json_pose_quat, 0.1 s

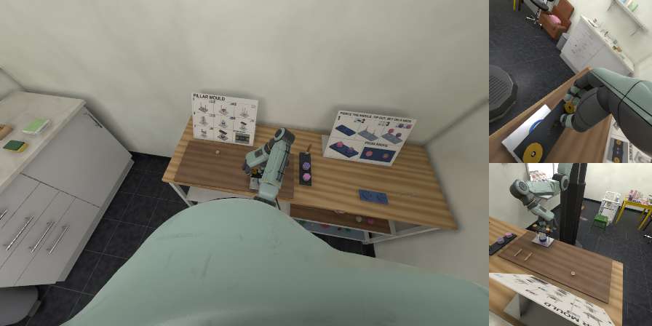R 529 -150 151, 0 0 -100, 3 100 0, 33, tips 20 30 148, 31 82 150, 8 82 150, -13 49 80. Camera 97 -13 979, 51 -10 -86, -19 -98 0
{"arm": {"position": [0.529, -0.150, 0.151], "rotation": [0.001, -0.014, -1.000, 0.001], "gripper": 0.033, "thumb": [0.020, 0.030, 0.148], "index": [0.031, 0.082, 0.150], "middle": [0.008, 0.082, 0.150], "ring": [-0.013, 0.049, 0.080]}}

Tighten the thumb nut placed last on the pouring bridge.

{"arm": {"rotation": [0.002, -0.016, -1.000, 0.001], "thumb": [0.020, 0.031, 0.148]}}
